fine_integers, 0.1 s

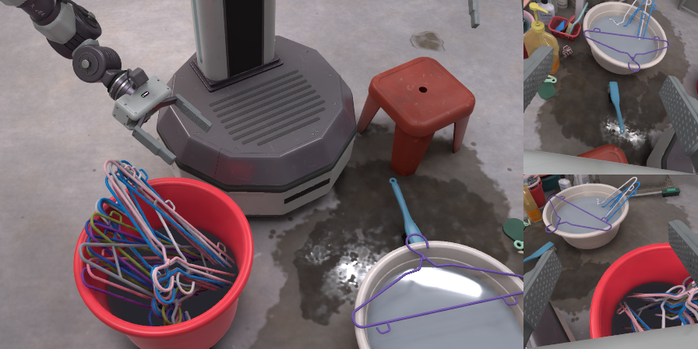R 270 -299 496, 85 40 -35, 48 -86 17, 104. L 331 424 538, 77 -43 -46, -48 -88 2, 104. Camera 928 -510 1298, -52 29 -80, 49 87 0
27008,-29909,49582,-23460,-7569,-16974,10400,33102,42374,53844,24039,-5969,14461,10400

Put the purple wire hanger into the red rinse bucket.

27036,-29891,49553,-23460,-7569,-16974,6399,33143,42393,53881,24039,-5969,14461,10400
